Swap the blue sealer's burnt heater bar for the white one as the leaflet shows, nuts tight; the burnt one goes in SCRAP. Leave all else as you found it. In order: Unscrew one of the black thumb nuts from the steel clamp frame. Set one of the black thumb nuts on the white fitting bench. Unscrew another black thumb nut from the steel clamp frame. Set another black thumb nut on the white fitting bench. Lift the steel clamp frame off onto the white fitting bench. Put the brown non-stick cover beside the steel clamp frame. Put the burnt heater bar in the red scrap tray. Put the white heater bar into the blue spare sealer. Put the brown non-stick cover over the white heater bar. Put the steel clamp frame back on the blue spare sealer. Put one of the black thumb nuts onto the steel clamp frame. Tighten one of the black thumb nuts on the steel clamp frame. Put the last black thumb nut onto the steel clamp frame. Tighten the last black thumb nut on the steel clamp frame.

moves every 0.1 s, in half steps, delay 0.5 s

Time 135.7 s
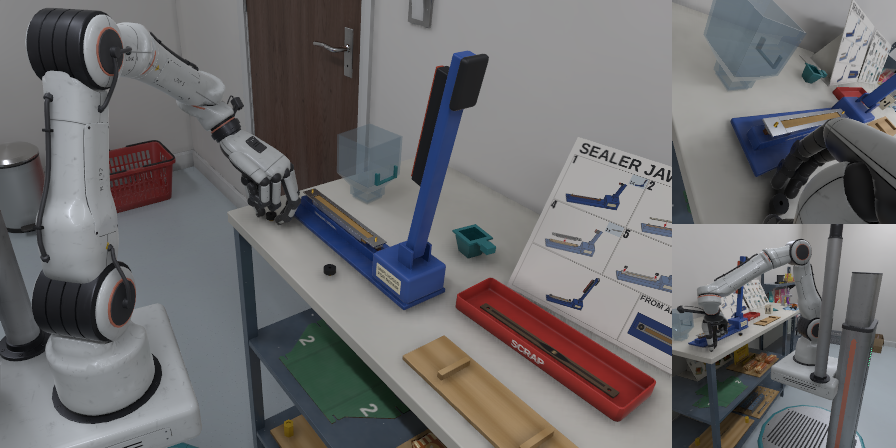C531 R464658536500600500593500463033t522541676i533595678m509595678r486557593l469555585e412547453

Rt500503500i500499500m500499500
Rt501510498i499497499m500497499r500500497l500501497
Rt501516495i499493498m500493497r500500496l501500496
Rt501517495i499491498r500500496l501501496
Rm499493497r500500496l501501496
Rm499493497r500500496l501501496
Rr500501496l500501497
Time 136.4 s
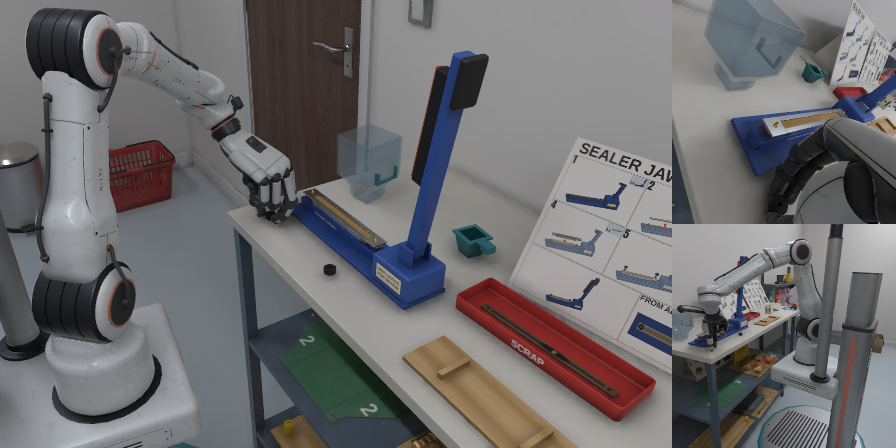C531 R463658536500600500593501463021t522545677i534587678m509587678r486557594l470555585e412547453

Rr499501496l500500497
Rr499501496l500501497
R500498498
R500496498r500501497l500501497
R500492498
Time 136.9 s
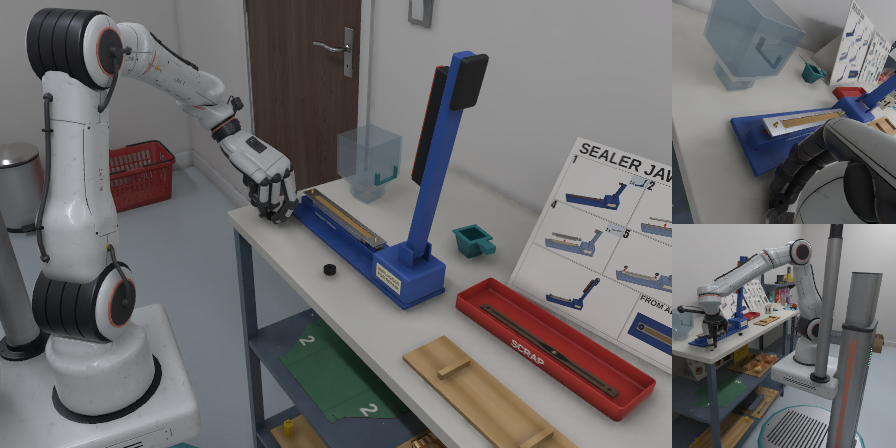C531 R463658536500600500593500463016t522549675i533586677m509586677r486557587l471557578e412547453

R500488498r500502498l500501498
R500484498
R500480498
R500478498r499502499
R500486498
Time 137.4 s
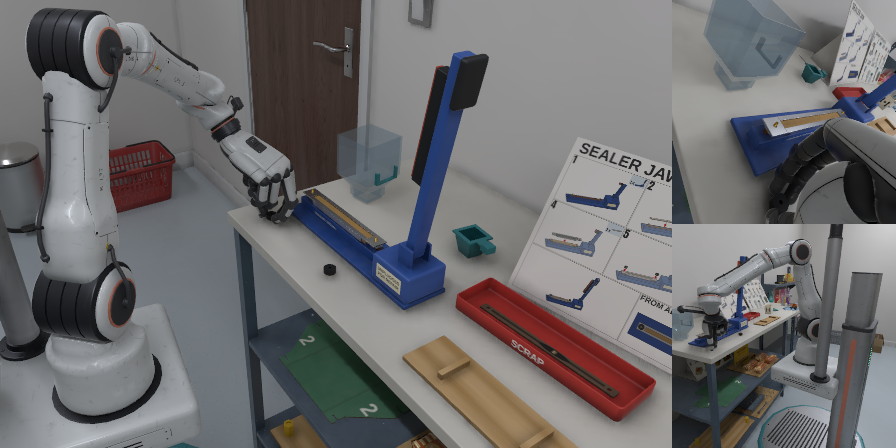C531 R463658536500600500593500463016t522550675i533586678m509586677r486558582l469558574e412547453

hold
hold
R500480498
R502458498
R512436502
